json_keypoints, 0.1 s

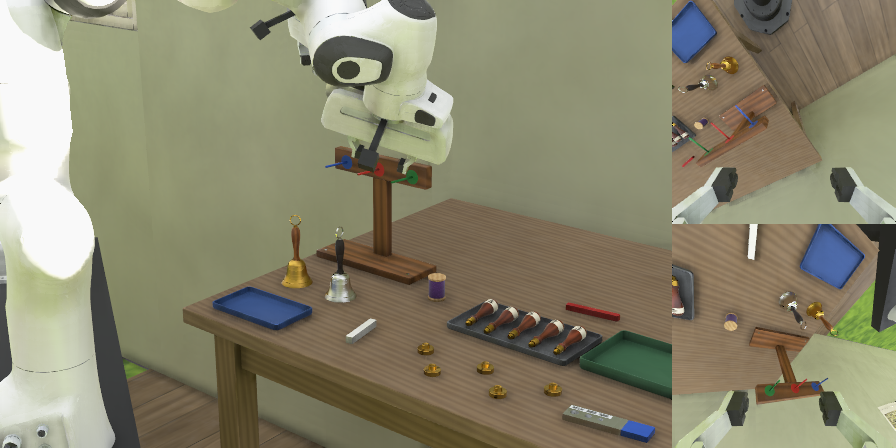R 580 -188 264, -3 43 -90, -83 49 26, 61. L 558 162 349, 0 0 -100, 0 100 0, 80. Camera 81 -1796 747, 24 91 -33, 97 -26 -2
{"right": {"points": [583.5, -240.0, 372.5, 613.9, -207.6, 254.0, 546.7, -168.2, 275.0]}, "left": {"points": [558.1, 161.7, 469.4, 558.2, 211.7, 349.4, 558.2, 111.7, 349.4]}}

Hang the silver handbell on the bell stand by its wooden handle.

{"right": {"points": [586.6, -241.0, 353.5, 613.8, -196.0, 239.1, 545.1, -168.7, 259.1]}}
